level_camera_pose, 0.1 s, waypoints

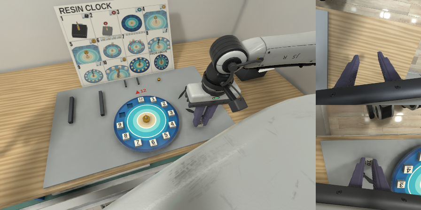R 143 441 272, 0 100 0, -99 0 -13, 19. L -498 345 127, 0 100 0, -82 0 -57, 50. Base. Head -32 52. Camera 472, 0 79 62, 100 0 0
R536610318500600500401500487019 L375586282500600500418500443050 B500500500 E500500

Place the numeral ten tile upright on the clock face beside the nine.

R525601319500600500401500510009 L376586282 E502500
